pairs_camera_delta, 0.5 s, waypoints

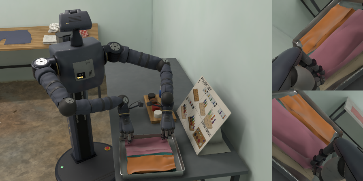R -36 277 1566, 1 88 47, 23 46 -86, 0, tips 13 38 122, 23 50 126, 6 56 123, -10 43 56, -22 42 51. L 158 265 1582, 1 88 47, 5 -47 88, 0, tips 17 -35 124, 23 -48 125, 5 -43 124, -10 -43 56, -22 -41 51. Base. Camera 1070, -1 -86 -50

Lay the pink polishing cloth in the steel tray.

R: position x=-1 y=-3 z=+10 rotation rx=+1.1 ry=+0.1 rz=-0.1 thumb thumb_x=+4 thumb_y=+14 thumb_z=-5 index index_x=-3 index_y=-13 index_z=-5 middle middle_x=+0 middle_y=-3 middle_z=-1 ring ring_x=+0 ring_y=+0 ring_z=+0 little little_x=+0 little_y=+0 little_z=+0 | L: position x=-1 y=-2 z=+8 rotation rx=+0.6 ry=+0.1 rz=-0.3 thumb thumb_x=+0 thumb_y=-18 thumb_z=-7 index index_x=-3 index_y=+10 index_z=-4 middle middle_x=+1 middle_y=+5 middle_z=-3 ring ring_x=+0 ring_y=+0 ring_z=+0 little little_x=+0 little_y=+0 little_z=+0
